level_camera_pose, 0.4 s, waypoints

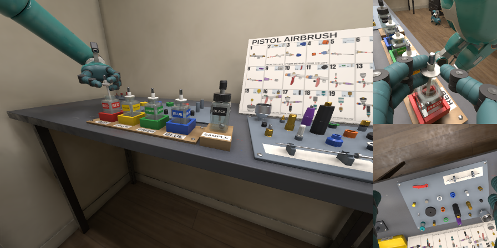R 245 -138 55, 0 100 0, -83 0 56, 126, tips 0 -75 146, 12 74 147, -12 74 147. L -230 14 364, 57 31 -76, -80 0 -60, 12, tips 0 14 146, 12 -15 147, -12 -15 146. Base. Head 34 20. Camera 122, 0 35 94, 100 0 0
R561466264500600500417500556126t500500500i500500500m500500500 L442503341557531424420500440012t500500500i500500500m500500500 B500500500 E500500

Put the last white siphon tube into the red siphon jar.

L443505342557531424420500440000t500495498i500504498m500503499
